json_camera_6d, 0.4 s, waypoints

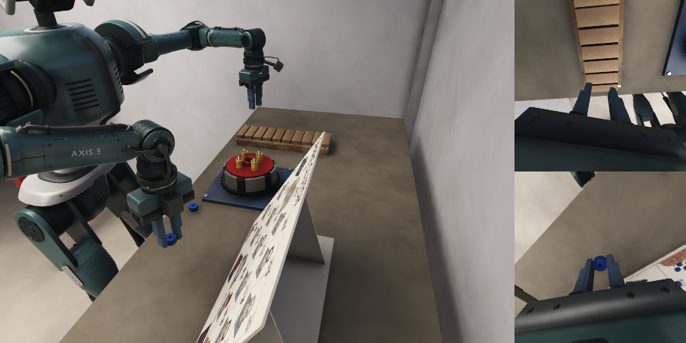R -174 129 658, 2 86 51, 68 -38 62, 23. L -6 -233 1139, 3 85 52, -56 44 -70, 30. Base. Camera 531, -3 -85 -52
{"right": {"position": [-0.174, 0.129, 0.658], "rotation": [-0.730, -0.337, 0.595, 0.684, -0.381, 0.622], "gripper": 0.023}, "left": {"position": [-0.006, -0.233, 1.139], "rotation": [0.825, 0.276, -0.493, -0.564, 0.444, -0.696], "gripper": 0.030}, "base": [0.000, 0.000, 0.000]}

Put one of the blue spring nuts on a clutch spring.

{"right": {"position": [-0.111, 0.053, 0.737], "rotation": [-0.955, -0.127, 0.267, 0.294, -0.496, 0.817], "gripper": 0.000}, "left": {"position": [-0.007, -0.233, 1.139], "rotation": [0.825, 0.276, -0.493, -0.564, 0.444, -0.696], "gripper": 0.030}, "base": [0.000, 0.000, 0.000]}
